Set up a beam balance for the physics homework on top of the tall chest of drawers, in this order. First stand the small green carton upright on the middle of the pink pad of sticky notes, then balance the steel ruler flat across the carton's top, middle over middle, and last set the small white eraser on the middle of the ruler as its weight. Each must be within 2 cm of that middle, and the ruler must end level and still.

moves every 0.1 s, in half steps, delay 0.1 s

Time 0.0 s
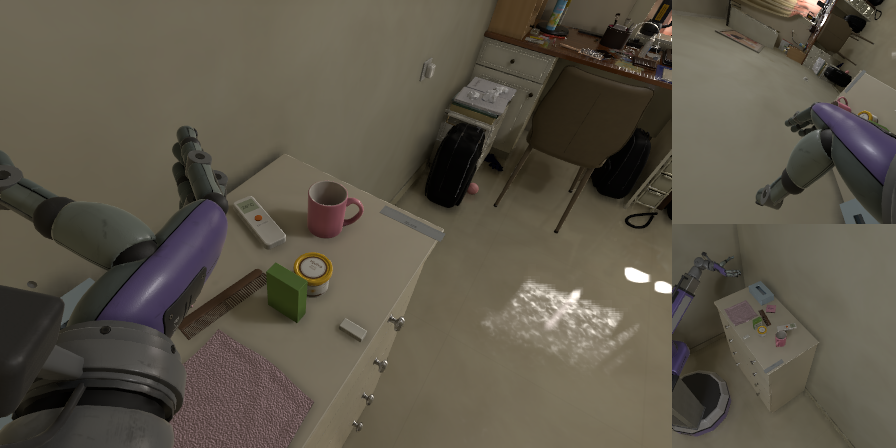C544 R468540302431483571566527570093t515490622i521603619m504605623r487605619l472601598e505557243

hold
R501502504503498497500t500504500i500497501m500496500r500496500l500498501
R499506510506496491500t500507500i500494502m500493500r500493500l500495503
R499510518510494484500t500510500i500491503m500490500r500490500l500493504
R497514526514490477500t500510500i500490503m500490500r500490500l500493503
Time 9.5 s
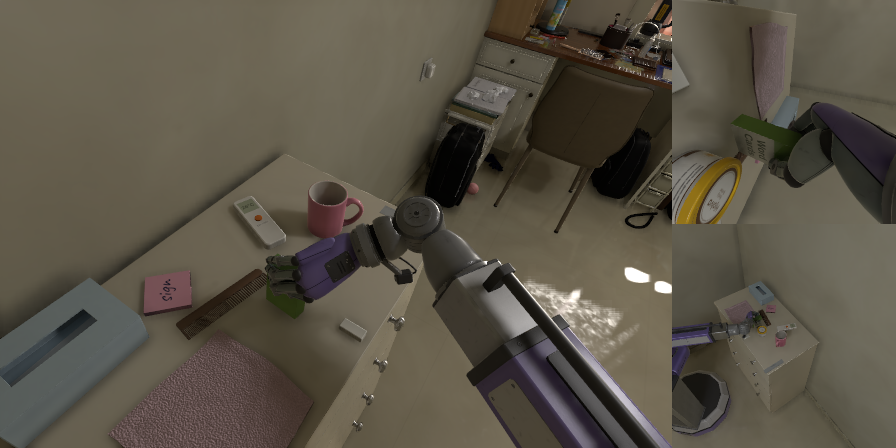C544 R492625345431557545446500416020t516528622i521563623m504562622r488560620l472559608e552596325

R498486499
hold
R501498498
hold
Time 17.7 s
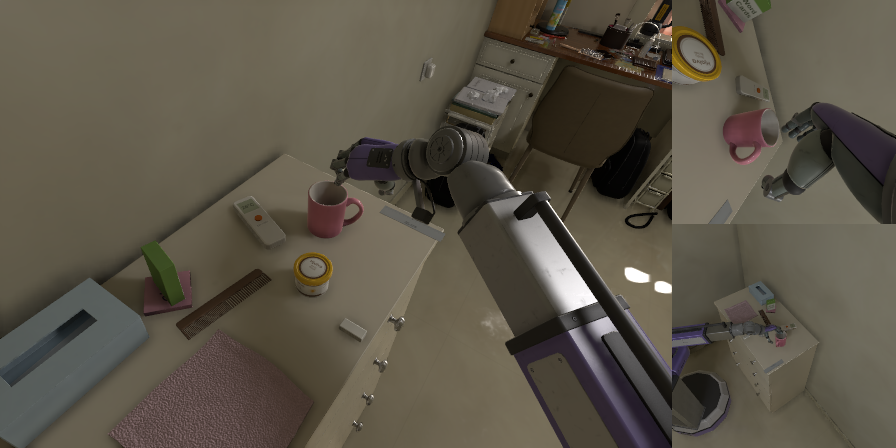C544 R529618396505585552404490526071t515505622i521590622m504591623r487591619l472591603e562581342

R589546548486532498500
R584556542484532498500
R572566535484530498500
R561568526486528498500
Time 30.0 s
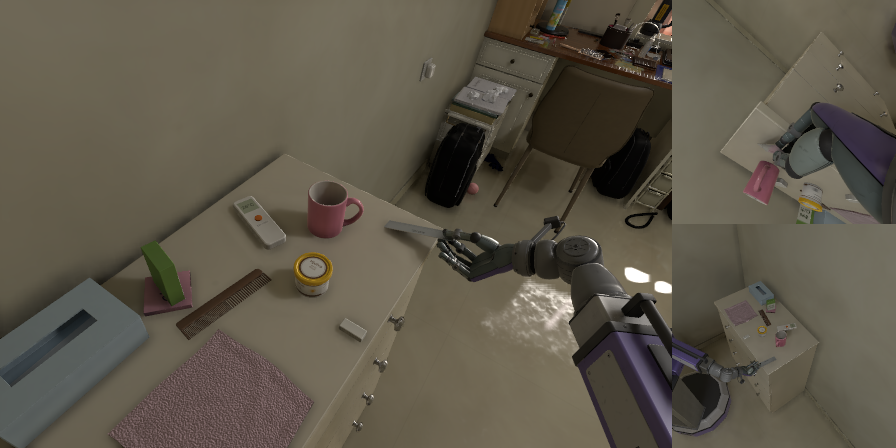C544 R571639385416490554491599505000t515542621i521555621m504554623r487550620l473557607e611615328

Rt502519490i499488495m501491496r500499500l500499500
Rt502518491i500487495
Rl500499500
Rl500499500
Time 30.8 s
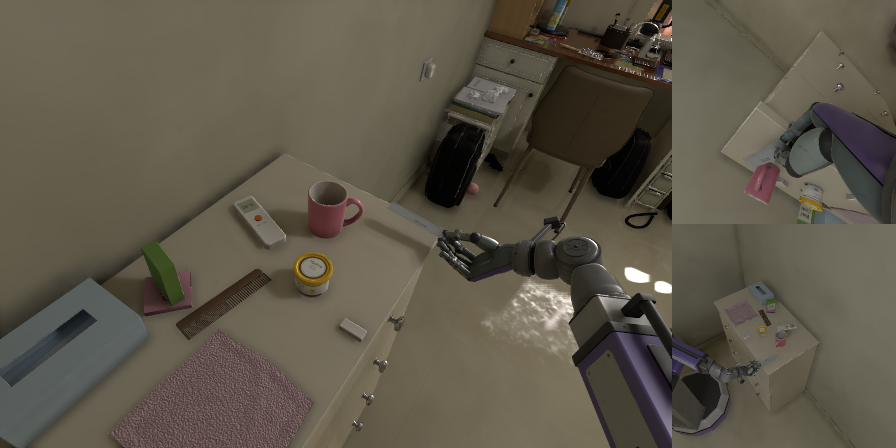C544 R571639385416490554491599505000t515544621i522555621m504554623r487549620l472555607e611615328

R469480477506478493500
R458474472508470494500
R446470469510464494500
R437470471510462494500
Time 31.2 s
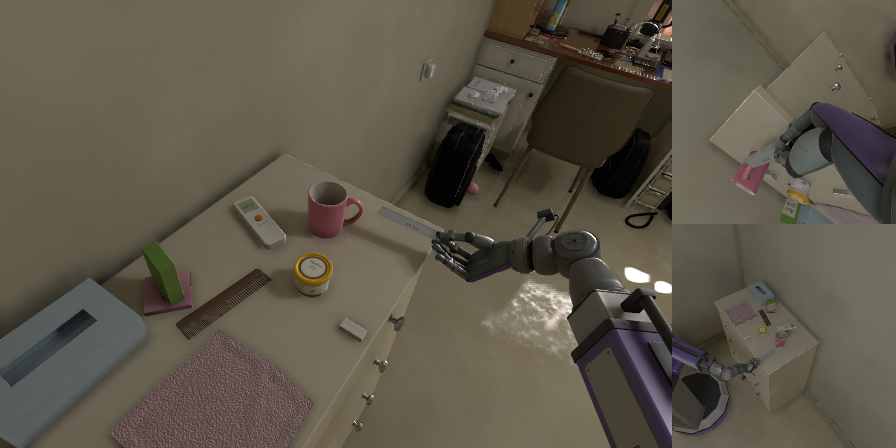C544 R564635380408491538494599508000t515544621i522555621m504554623r487549620l472555607e608611330

R424470474508462494500
R414468480507462496500
R403468485505462497500
R396470488502462499500t502517492l500499500
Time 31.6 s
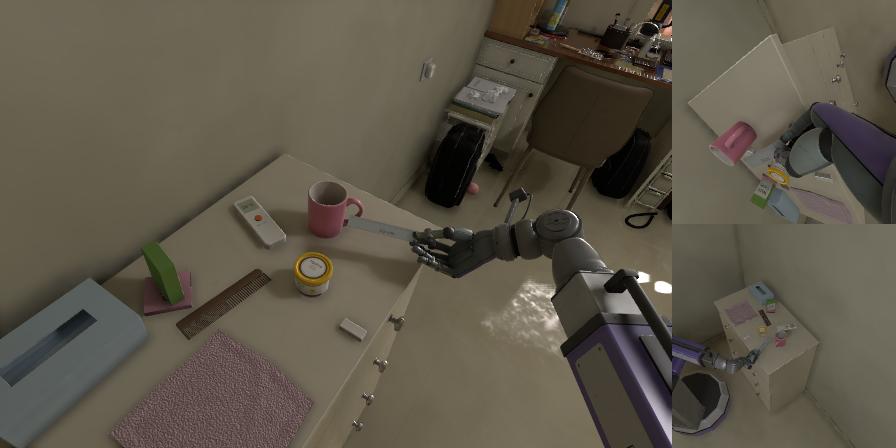C544 R548629374401493512495599512000t515544621i522555621m504554623r487549620l472555607e597605336

R393472489502466499500
R391476490502468499500
R388478492502470499500
R388480492500472500500
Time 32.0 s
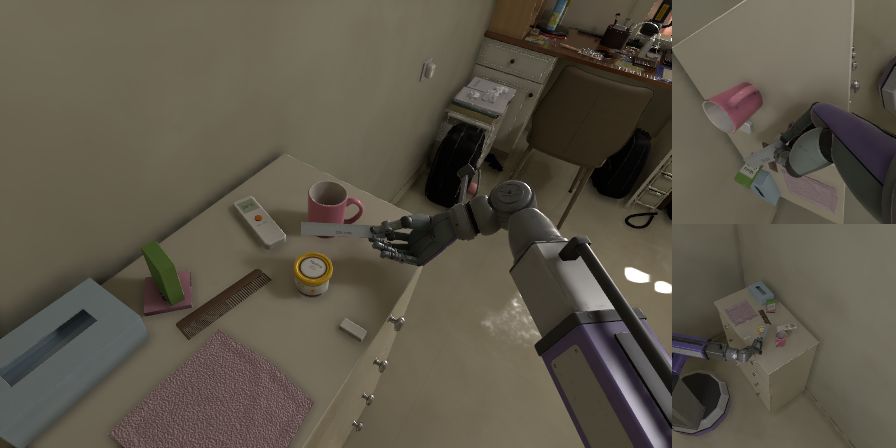C544 R526624370401495488493599512000t516543621i522555621m504554623r487549620l472554607e579601346

R388482492500474500500
R389484490500476500500
R389484490500478500500
R389486488500478500500
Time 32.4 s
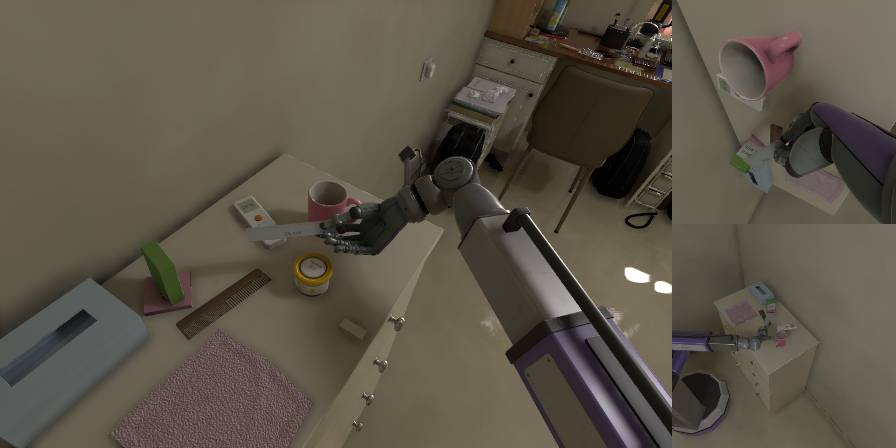C544 R503620368405495470492599511000t516543621i522555621m504554623r487549620l472554607e559598353

R389488488500478500500
R389490488500478500500t501517492m501491495l500499500
R389492488500478500500
R388494487502476501500
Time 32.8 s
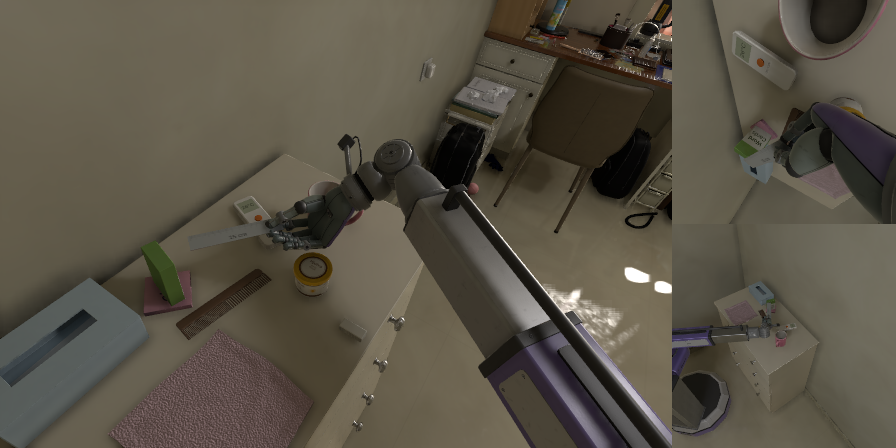C544 R480618365411496455491599509000t515543621i522555621m505553623r487549620l472553607e537596359

R394496487502478501500
R404500488500480500500
R424502489499482502500
R446504492499484502500
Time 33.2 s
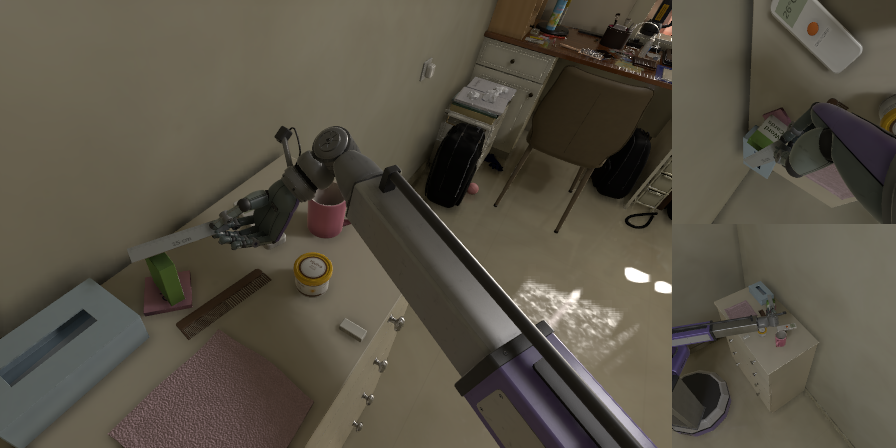C544 R460618361419496442489599508000t516543621i522555621m505553623r487549620l472553607e517595364

R467504493500490500500
R481504495500494500500
hold
R498498499
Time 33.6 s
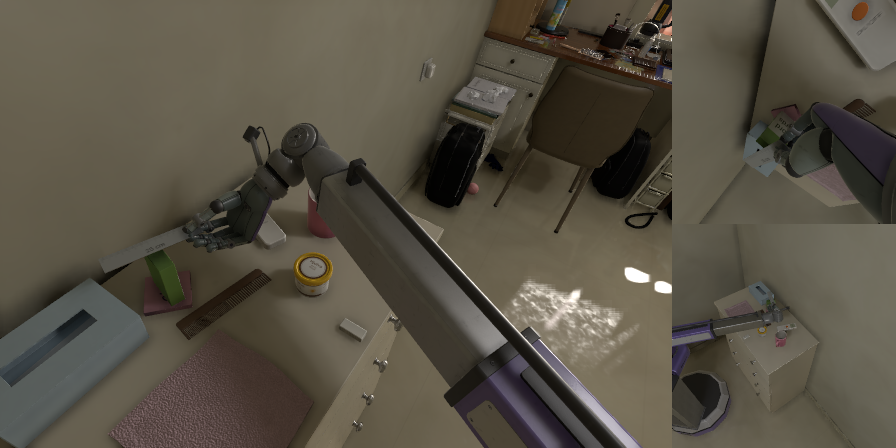C544 R453619360423495436488599507000t516543621i522555621m505553623r487549620l472553607e511597366

hold
R501498498
hold
hold
hold
R502498499
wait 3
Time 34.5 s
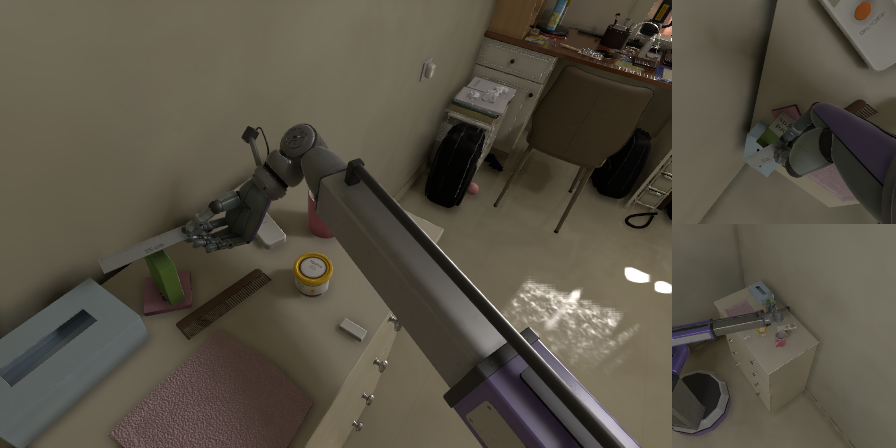C544 R453619360423495436488599507000t516543621i522555621m505553623r487549620l472553607e511597366

R503504497501500496500
R503508495500500492500
R503512495498500491500
R502512494500500494500
R501512496
